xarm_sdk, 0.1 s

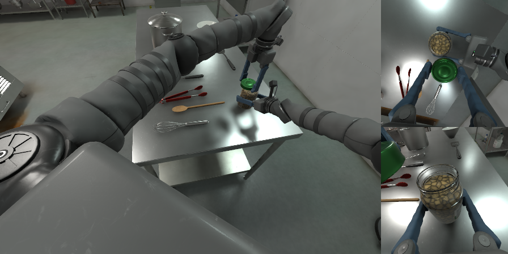R 760 83 53, 56 68 -47, 77 -64 -1, 82. L 696 91 182, 0 0 -100, -60 -80 0, 70. Camera 83 37 617, 51 30 -81, 50 -86 0
right.set_servo_cartesian([760.3, 82.6, 53.4, -179.0, -62.3, 49.4])
right.set_gripper_position(563)
left.set_servo_cartesian([696.3, 90.6, 182.4, 180.0, -0.3, -36.6])
left.set_gripper_position(480)

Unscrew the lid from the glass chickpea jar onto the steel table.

right.set_servo_cartesian([781.5, 76.2, 51.6, -179.9, -61.9, 49.8])
right.set_gripper_position(497)
left.set_servo_cartesian([696.0, 90.2, 182.4, 179.9, -0.3, -36.6])
left.set_gripper_position(414)
